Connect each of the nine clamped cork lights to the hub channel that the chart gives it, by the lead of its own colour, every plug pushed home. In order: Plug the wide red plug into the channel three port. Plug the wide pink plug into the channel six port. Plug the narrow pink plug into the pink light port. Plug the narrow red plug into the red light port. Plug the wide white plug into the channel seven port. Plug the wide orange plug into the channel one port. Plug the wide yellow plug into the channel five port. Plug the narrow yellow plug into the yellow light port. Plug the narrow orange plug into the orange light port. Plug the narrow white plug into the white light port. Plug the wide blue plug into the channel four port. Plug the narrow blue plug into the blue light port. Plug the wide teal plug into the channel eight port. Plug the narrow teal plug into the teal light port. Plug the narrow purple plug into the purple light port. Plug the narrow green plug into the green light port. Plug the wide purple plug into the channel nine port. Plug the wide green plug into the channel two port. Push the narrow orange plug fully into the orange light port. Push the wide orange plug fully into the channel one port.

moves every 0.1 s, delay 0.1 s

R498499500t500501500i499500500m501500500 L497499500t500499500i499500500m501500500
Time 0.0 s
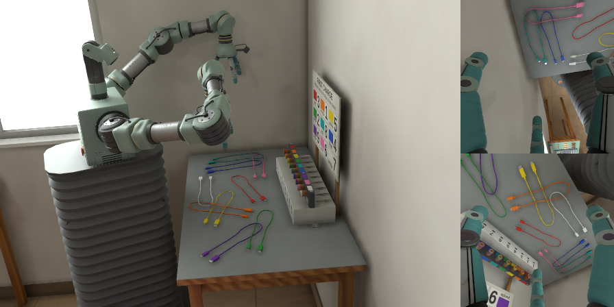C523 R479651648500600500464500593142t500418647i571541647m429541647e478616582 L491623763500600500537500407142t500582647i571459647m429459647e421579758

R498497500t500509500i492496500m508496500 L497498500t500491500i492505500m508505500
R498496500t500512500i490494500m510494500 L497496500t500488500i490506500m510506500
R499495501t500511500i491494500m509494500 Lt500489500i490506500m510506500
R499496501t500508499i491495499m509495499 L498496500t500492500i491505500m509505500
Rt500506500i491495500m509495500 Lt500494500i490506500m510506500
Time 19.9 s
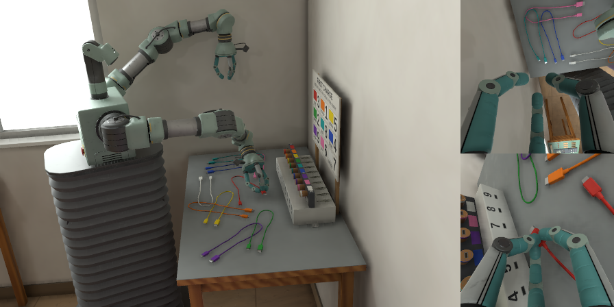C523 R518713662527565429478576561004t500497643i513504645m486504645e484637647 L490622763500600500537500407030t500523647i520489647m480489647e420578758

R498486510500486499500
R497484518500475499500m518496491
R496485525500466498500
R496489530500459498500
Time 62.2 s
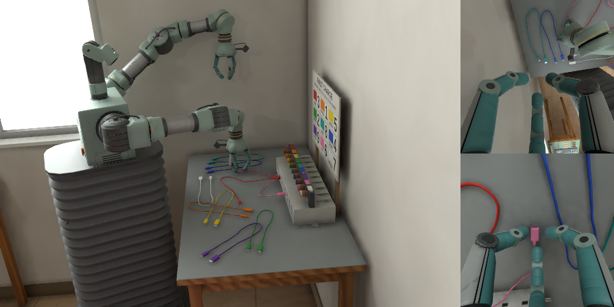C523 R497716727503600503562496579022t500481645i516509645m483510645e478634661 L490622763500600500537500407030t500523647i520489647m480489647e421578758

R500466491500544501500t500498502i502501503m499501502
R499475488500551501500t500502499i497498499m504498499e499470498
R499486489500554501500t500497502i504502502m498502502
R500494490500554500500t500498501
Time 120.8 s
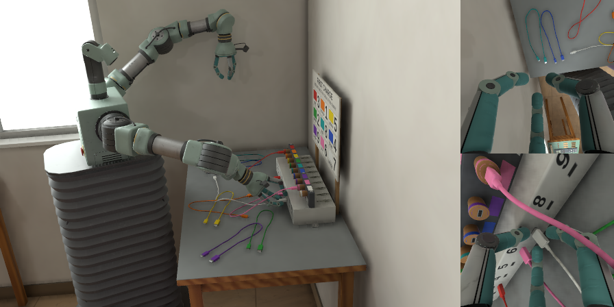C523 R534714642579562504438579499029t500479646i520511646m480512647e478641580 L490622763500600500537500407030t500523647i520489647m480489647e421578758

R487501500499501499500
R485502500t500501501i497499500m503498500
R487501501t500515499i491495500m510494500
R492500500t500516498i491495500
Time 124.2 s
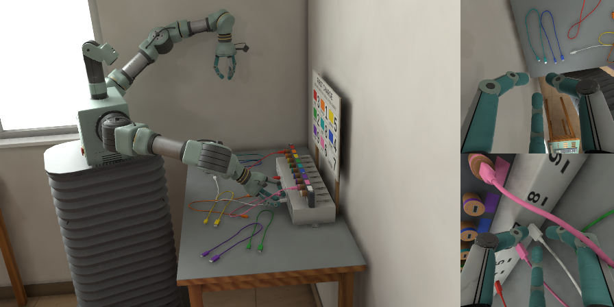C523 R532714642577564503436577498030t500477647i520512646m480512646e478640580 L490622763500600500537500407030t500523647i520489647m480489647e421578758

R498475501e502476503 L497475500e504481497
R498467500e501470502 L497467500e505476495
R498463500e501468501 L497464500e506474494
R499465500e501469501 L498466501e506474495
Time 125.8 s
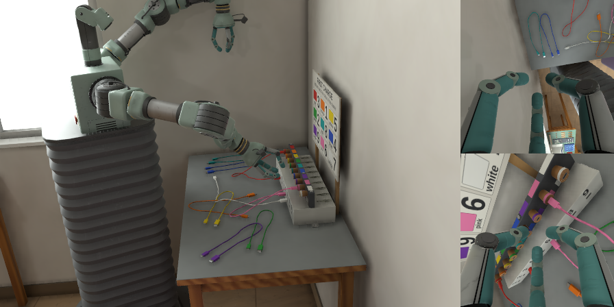C523 R532684642577564503436577498030t500477647i520512646m480512646e478610580 L490592763500600500537500407030t500523647i520489647m480489647e421548758

hold
R496496501
R487494506 L497499500
R474491512499498500500
R454492519499494500500
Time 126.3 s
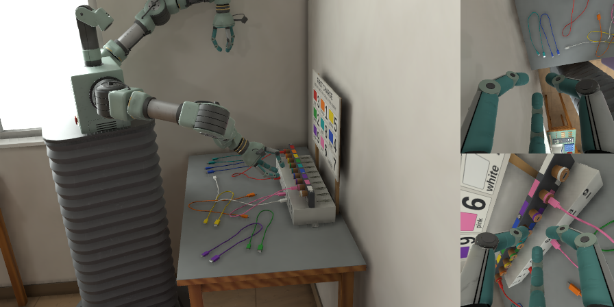C523 R531683643577564503436577498030t500477647i520512646m480512646e478610580 L490592763500600500537500407030t500523647i520489647m480489647e421548758

R437494524499490500500
R426501526500486500500
R421507526500484500500
R422517526500483500500e503530518
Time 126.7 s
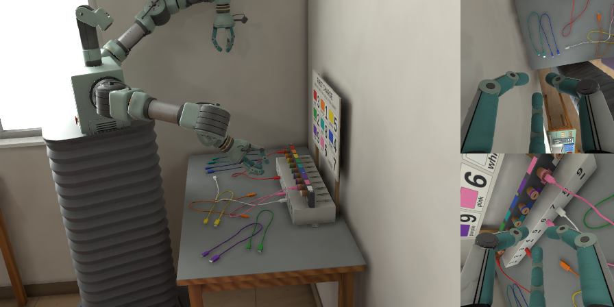C523 R512683650576564511437577491030t500477647i520512646m480512646e479615582 L490592763500600500537500407030t500523647i520489647m480489647e421548758

R427527526500482500500
R442541525500484500500
R459553524500487501500
R484556521500491501500e494539520
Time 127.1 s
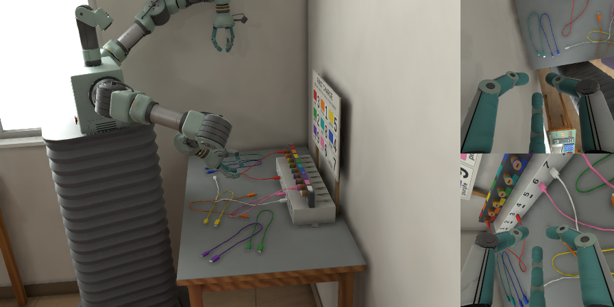C523 R491692659573564525439577479030t500477647i520512646m480512646e479627589 L490592763500600500537500407030t500523647i520489647m480489647e421548758

R505552517e495529516
R515540512500498500500
R516528508
R510516505
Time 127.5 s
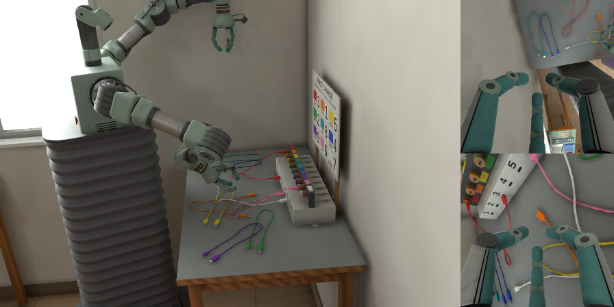C523 R491708664571565529440576476030t500477647i520512646m480512646e477635594 L490592763500600500537500407030t500523647i520489647m480489647e421548758

hold
hold
hold
hold
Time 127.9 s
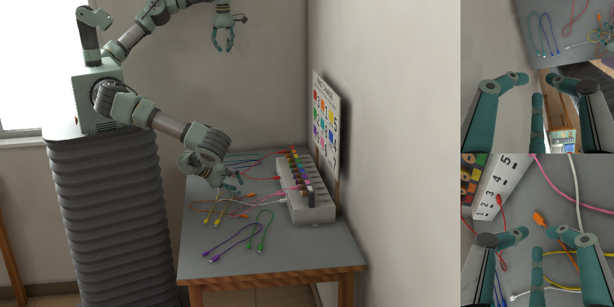C523 R493711665571565529440576476030t500477647i520512646m480512646e477636595 L490592763500600500537500407030t500523647i520489647m480489647e421548758

R516505504500501500500
R530511508500502500500
R537517510
R531520510
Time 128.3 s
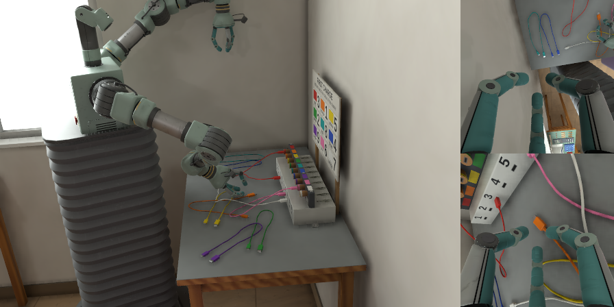C523 R500715666571565528440576477030t500477647i520512646m480512646e478635597 L490592763500600500537500407030t500523647i520489647m480489647e421548758

R519520506
R508517503t500505500i497498500m503498500e500507513
R501511500m504498500e499506509
Rt500505500i497499501e500503507
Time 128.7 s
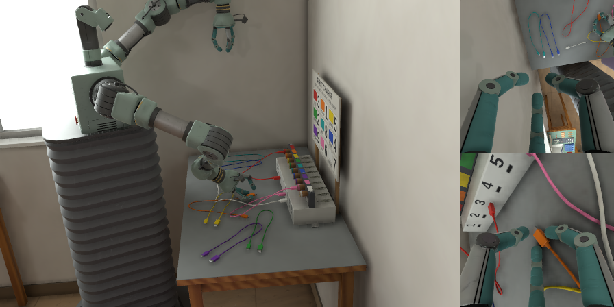C523 R506720668572564527440577477023t500481647i518508646m482508646e479637600 L490592763500600500537500407030t500523647i520489647m480489647e421548758

Rt500505500i497501501m504501501
R499503500t500505500i496502501m504501501
Rt500505500i495502501m504502501
Rt500505500i495502501m505502501
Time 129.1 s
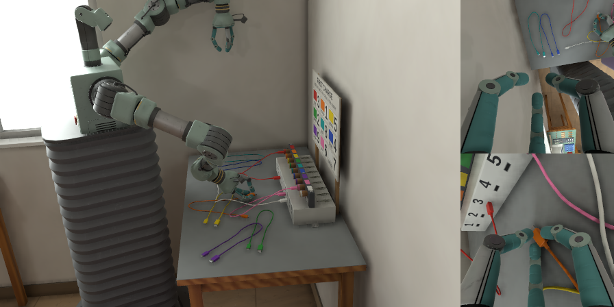C523 R505720668571564528440577477014t500486647i515504646m485504646e479637601 L490592763500600500537500407030t500523647i520489647m480489647e421549758

Rt500505500i500505501m500504501
Rt500505500
Rt500506500
R499502499500501500500t500502499i498504500m502503500
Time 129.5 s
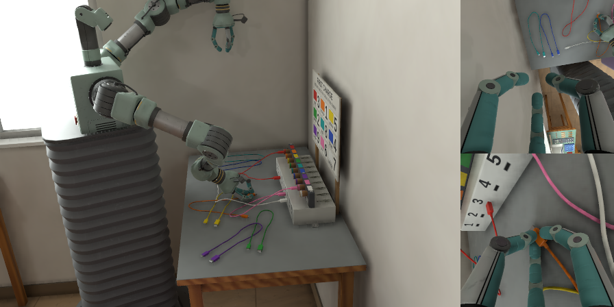C523 R505720668571564528440577477009t500492647i515504646m486504646e479637601 L490592763500600500537500407030t500523647i520489647m480489647e421549758

Rt500503497i493501498m506500498
Rt500507495i487497495m512497495
Rt500511493i482495491m518494491
R499500499t500509495
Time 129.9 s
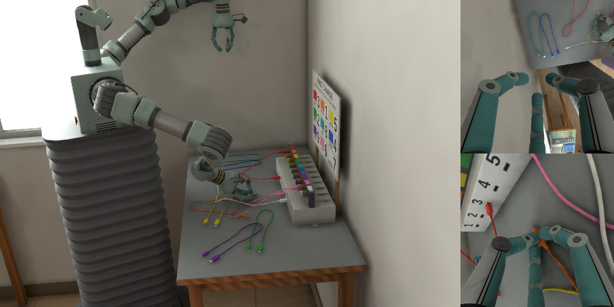C523 R505721668572564527440577477005t500496644i513503645m487503645e478637601 L490592763500600500537500407030t500523647i520489647m480489647e421548758

R499495499
R499488499
R499479499t500507496
R499473500t500505497
R498478500
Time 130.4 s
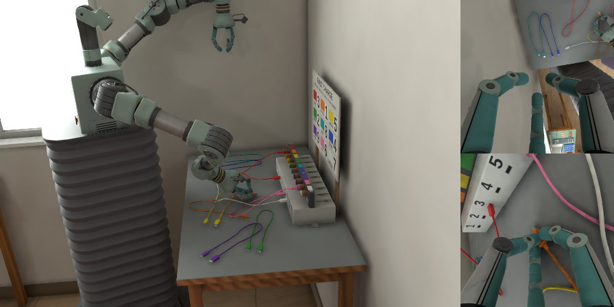C523 R506717668571564527440576477004t500497644i513503645m487503645e479635599 L490592763500600500537500407030t500523647i520489647m480489647e421548758

Rm518495490
hold
Ri483495491
hold
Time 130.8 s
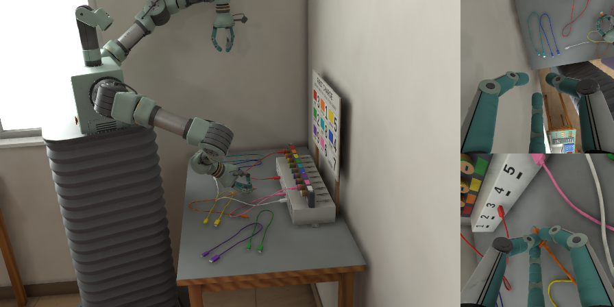C523 R505713668572564527440576477004t500497644i513503645m487503645e480633599 L490592763500600500537500407030t500523647i520489647m480489647e421548758

hold
hold
R502496504500501499500t500504498m519496490
R506494509500502499500
R511490516500506498500i482496491
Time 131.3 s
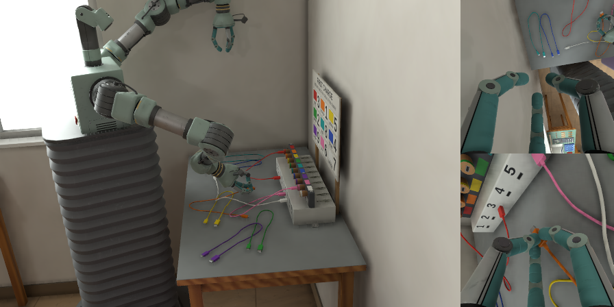C523 R506713669572564526440577478004t500497644i513503645m487503645e480633599 L490592763500600500537500407030t500523647i520489647m480489647e421548758

R516488522500510498500
R522487529501514497500e505504539
R527487535501517497500e504505548
R530489541501517496500e502506555
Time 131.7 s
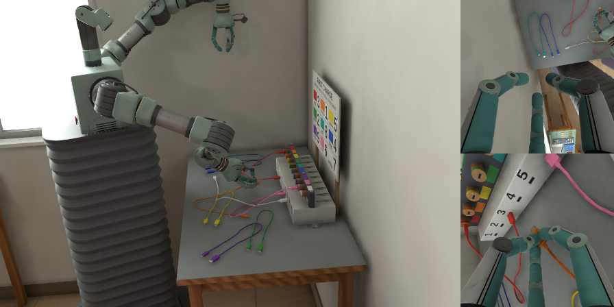C523 R513710676577562518440579486004t500497644i513503645m487503645e481634609 L490592763500600500537500407030t500523647i520489647m480489647e421548758

R530491545501516496500
R527496548501513497500
R523500550501510498500t500503498
R516505550501506499500
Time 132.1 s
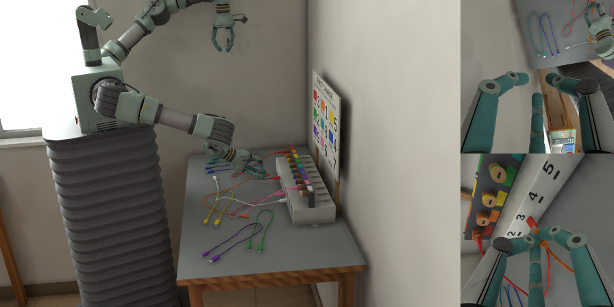C523 R523708690580559506441581496004t500497644i513503645m487503645e480637627 L490592763500600500537500407030t500523647i520489647m480489647e421548758

R510509549i481496490
R505510544
R503510540t500503499
R502508533t500507496i484495492m516495492
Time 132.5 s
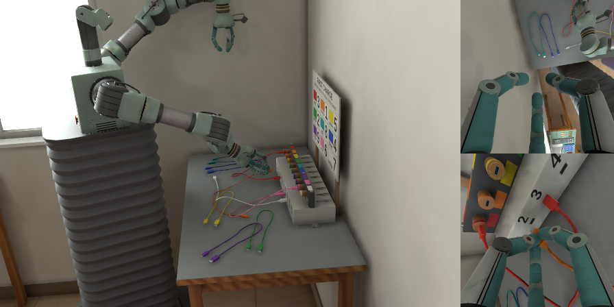C523 R526712705581559504441581498004t500497644i513503645m487503645e476640643 L490592763500600500537500407030t500523647i520489647m480489647e421548758

R501506527
R500504520
R500502515m517494491
hold
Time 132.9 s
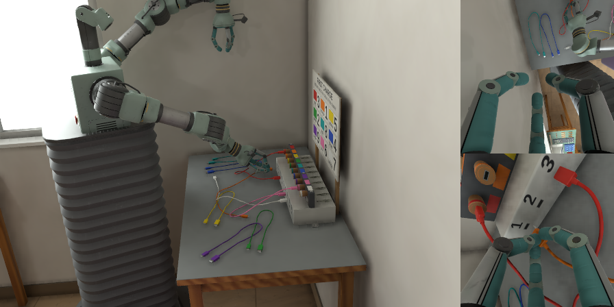C523 R527714713581559504441581498004t500498643i514503645m487503646e472642651 L490592763500600500537500407030t500523647i520489647m480489647e421548758

hold
hold
hold
hold
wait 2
